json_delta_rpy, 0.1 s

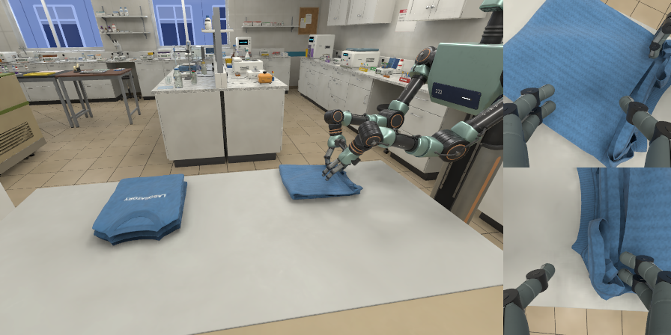R 527 -90 833, -13 33 -94, 99 2 -13, 80, tips 0 -49 146, 12 48 147, -12 47 147. L 638 71 888, 25 -41 -88, -88 -48 -3, 80, tips 0 49 146, 12 -48 147, -12 -48 147. Base. Camera 1102 918 1412, -12 -87 -48, -99 14 -1

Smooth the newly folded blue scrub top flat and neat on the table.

{"right": {"grip": 0.64}, "left": {"position": {"x": 12.6, "y": -6.1, "z": -5.4}, "rotation": {"roll": -0.5, "pitch": -1.2, "yaw": 2.4}}}
